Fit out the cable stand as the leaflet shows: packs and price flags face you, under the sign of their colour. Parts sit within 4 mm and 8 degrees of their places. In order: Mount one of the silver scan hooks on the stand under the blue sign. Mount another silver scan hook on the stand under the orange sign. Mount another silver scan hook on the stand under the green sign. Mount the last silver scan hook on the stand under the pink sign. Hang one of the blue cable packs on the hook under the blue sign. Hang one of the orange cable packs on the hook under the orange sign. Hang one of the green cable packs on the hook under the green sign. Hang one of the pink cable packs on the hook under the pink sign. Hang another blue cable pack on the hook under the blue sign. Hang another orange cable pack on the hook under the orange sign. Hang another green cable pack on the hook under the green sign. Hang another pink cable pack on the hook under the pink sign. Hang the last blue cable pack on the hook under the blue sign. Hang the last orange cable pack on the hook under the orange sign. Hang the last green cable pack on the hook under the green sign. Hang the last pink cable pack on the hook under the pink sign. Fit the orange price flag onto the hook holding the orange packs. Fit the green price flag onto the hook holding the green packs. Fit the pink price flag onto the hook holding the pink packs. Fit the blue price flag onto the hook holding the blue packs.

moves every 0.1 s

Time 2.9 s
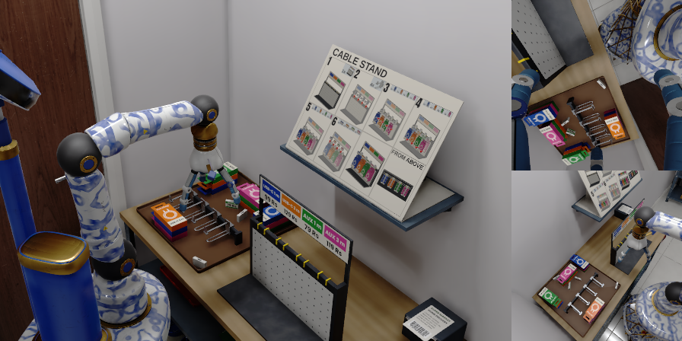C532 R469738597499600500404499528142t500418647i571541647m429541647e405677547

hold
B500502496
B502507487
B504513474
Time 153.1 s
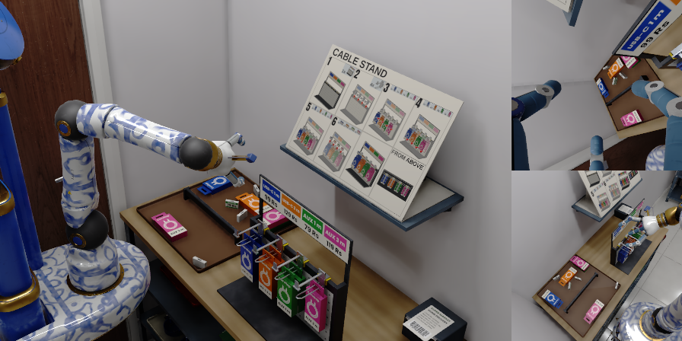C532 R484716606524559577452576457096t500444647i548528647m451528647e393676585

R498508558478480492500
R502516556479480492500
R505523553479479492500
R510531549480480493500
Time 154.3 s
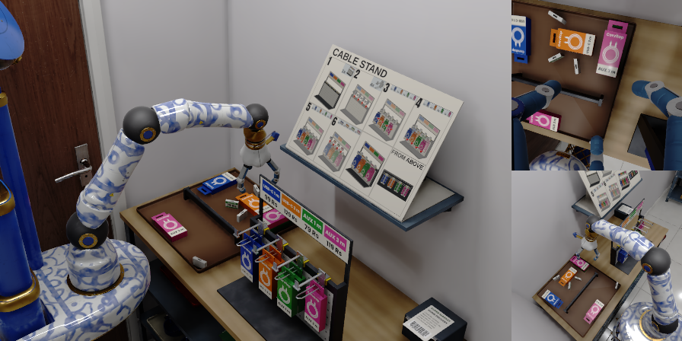C532 R502766655499597523535521409096t500444647i548528647m451528647e430688601

R524553516489486497500
R523554514489486497500e534533523
R523555513489487497500
R521551510491489498500
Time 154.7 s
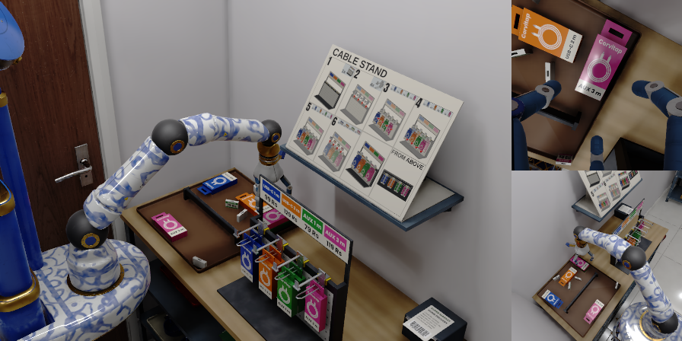C532 R512789661500600506554506416096t500444647i548528647m451528647e445703612

R517544508492491499500
R511528503495495499500
R505512500498498499500
hold
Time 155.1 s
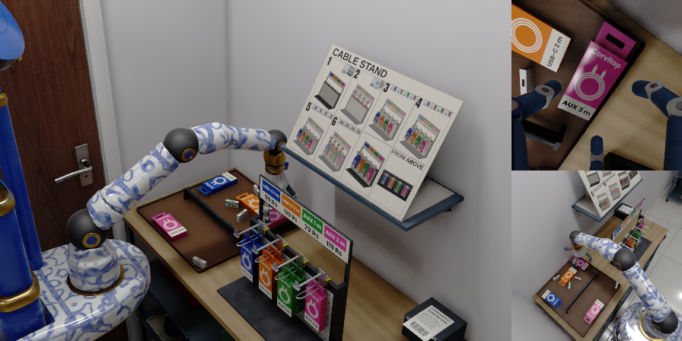C532 R515799663500600500560500420096t500444647i548528647m451528647e451713618

hold
hold
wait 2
R501500499
hold
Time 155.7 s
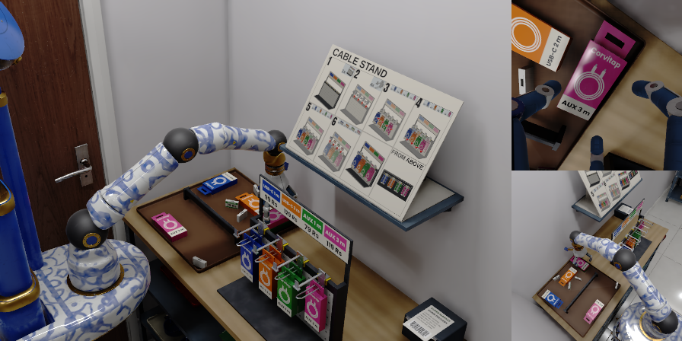C532 R516799663500600500560500420096t500444647i548528647m451528647e451713618

hold
hold
R502512504500499500500
R503523507t500503500i498499500m503498500
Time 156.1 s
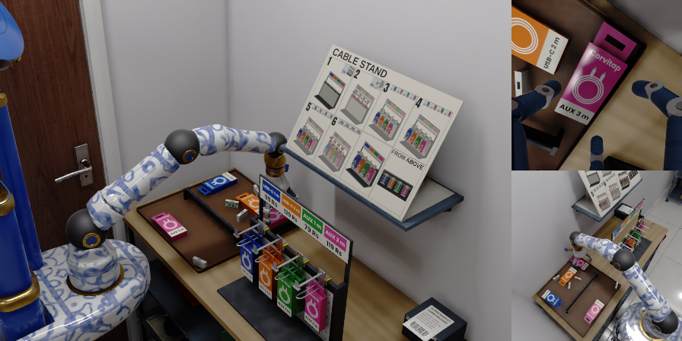C532 R516803664500600500561500421096t500444647i548528647m451528647e452714619

R503525505500499500500i496498500m504498500
R501520502500499500500t500507500i491495500m509495500
R500511500t500500499i498499500m502499500
Rt500500499i501501500m499500500
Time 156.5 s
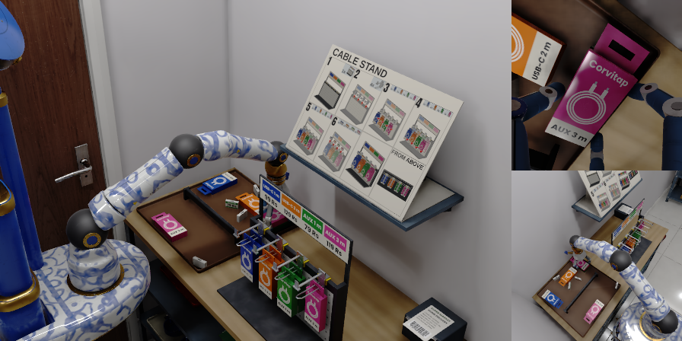C532 R517810665500600500561500421084t500448647i543525647m457525647e454719621

Rt500498500
Rt500503500i497498500m503498500
R500500500t500505500
Rt500505500
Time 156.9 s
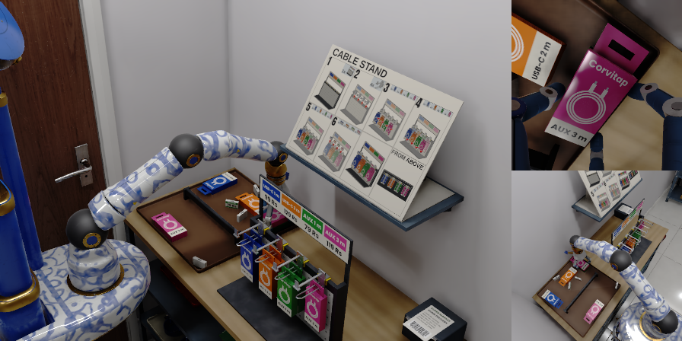C532 R517810664500600500561500421081t500450646i542524647m458524647e454719621

Rt500505500i496498500m504498500
Rt500501500i499500500m501500500
Rt500504500i494496499m506497499
Rt500509499i489493498m511493498
Rt500512498i485491497m514491497
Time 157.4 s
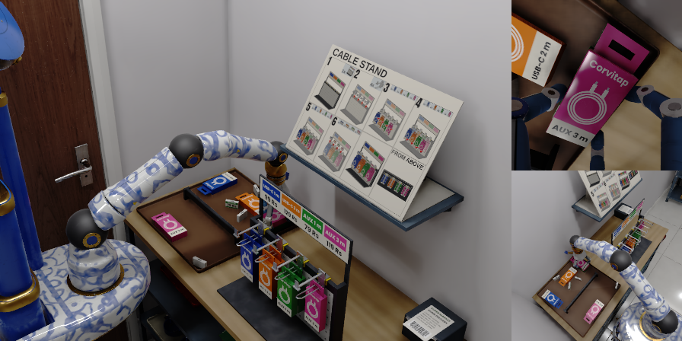C532 R517810664500600500561500421071t500452647i535522646m465522646e454719621

R500498500t500512498i489492498m510492498
R500487500t500517497i491491498m509491498
R500475500i496491499m505491499
R499471500t500515498i498490499m503490499
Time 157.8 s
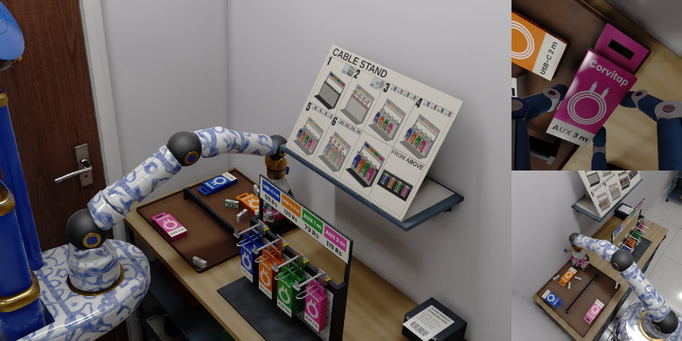C532 R517803664500600500561500421063t500453646i529521645m471521645e453716620

R499474500i499490499
R500485500i499489499m501489499
R500495500
Ri500489499m500489499
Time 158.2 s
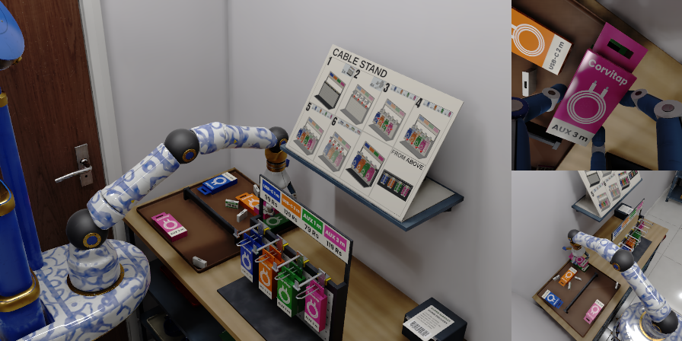C532 R517798665500600500561500421063t500452647i529520646m470520646e451714620

hold
hold
Ri501489499m499490499
R495492494502499499500
R486479485506496497500
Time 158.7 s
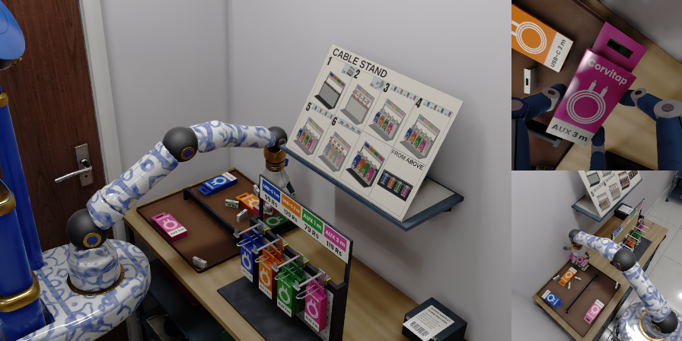C532 R515795663501600503563501422063t500452647i530519646m470519646e450712618

R476468475509493496500
R471462469510492496500e465452456
R469460466510492496500e460456456
R468459464510492496500
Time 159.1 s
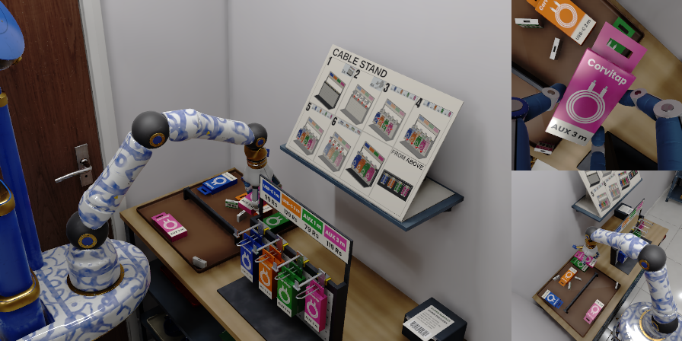C532 R503779650508598518571507430064t500452647i530519646m470519646e435691601

R468459464510492496500
R469460463510492495500
R471461462511493494500
R473462460511493493500
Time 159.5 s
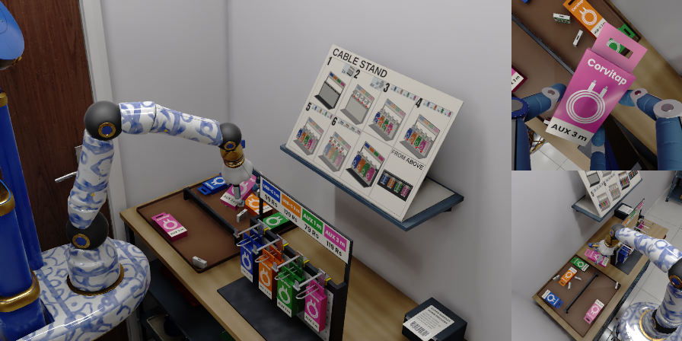C532 R490761634515592535579510440064t500452647i530519646m470519646e410679590

R477463456511494492500
R481465453512495491500
R485469449513496490500
R488473446514498489500
